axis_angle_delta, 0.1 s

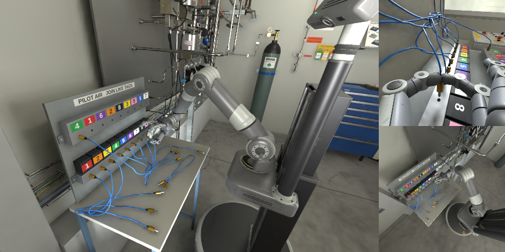R 621 88 849, 14 95 -27, -3 28 96, 0, tips 0 -14 158, 30 94 176, 0 7 160, -30 94 176. Camera 97 750 1353, 36 -82 -45, -90 -43 6

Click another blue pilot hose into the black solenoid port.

position: 0.3 -0.1 0.0; rotation: -0.16 0.08 -0.98 0.2; thumb: 0.0 0.9 -0.5; middle: 0.0 -1.4 -0.8
